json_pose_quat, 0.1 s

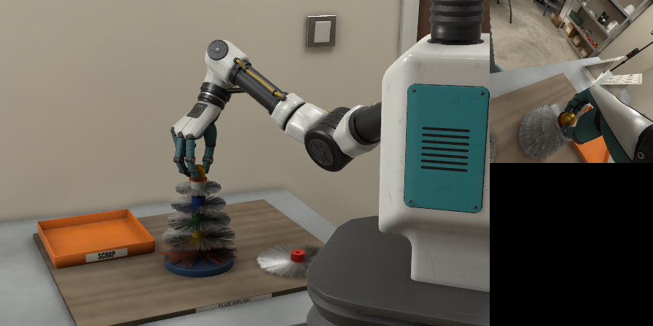R 537 -395 982, 0 1 -100, 36 93 0, 23, tips 15 26 125, 24 64 126, 6 64 125, -10 43 55, -22 42 51. Base. Camera -97 1001 1468, 34 -89 -29, -93 -36 0
{"arm": {"position": [0.537, -0.395, 0.982], "rotation": [0.003, -0.184, -0.983, -0.003], "gripper": 0.023, "thumb": [0.015, 0.026, 0.125], "index": [0.024, 0.064, 0.126], "middle": [0.006, 0.064, 0.125], "ring": [-0.010, 0.043, 0.055], "little": [-0.022, 0.042, 0.051]}, "base": [0.000, 0.000, 0.000]}

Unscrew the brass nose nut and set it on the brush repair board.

{"arm": {"rotation": [0.001, -0.334, -0.943, 0.001], "gripper": 0.030, "thumb": [0.015, 0.023, 0.125], "index": [0.024, 0.070, 0.126], "middle": [0.006, 0.069, 0.125], "ring": [-0.011, 0.044, 0.055]}}
